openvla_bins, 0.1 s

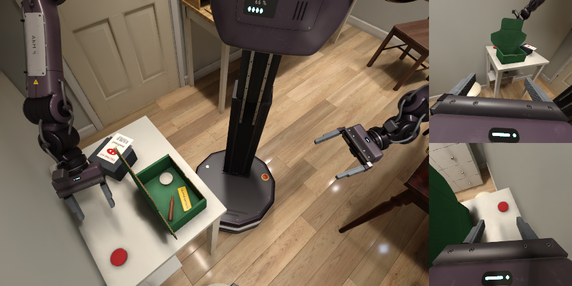R -323 180 641, 26 91 34, -90 35 -26, 71. L 335 42 686, -92 38 11, -28 -82 50, 110. Base. Camera 801, 3 -56 -83

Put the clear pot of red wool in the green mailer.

132 146 133 126 131 130 164 128 128 128 128 128 128 255 128 128 128
